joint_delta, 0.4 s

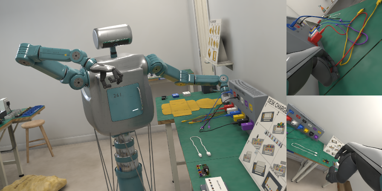R joints -9 126 35 131 111 -27 18, 424 -150 1171, 18 19 -97, 68 68 26, 18, tips 17 24 106, 17 70 108, 7 44 74. L joints -32 50 54 61 99 -80 -94, 182 668 800, 2 3 -100, -86 51 0, 0, tips 18 -38 106, 19 -54 107, 7 -43 72. Torso joints 299. Base. Camera 1900 -671 1424, -90 40 -20, 43 89 -15

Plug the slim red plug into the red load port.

R500500500500500500500501t500500500i500500500m500500500 L472501535536502485530500t501494497i501506497m500500496 B500500500
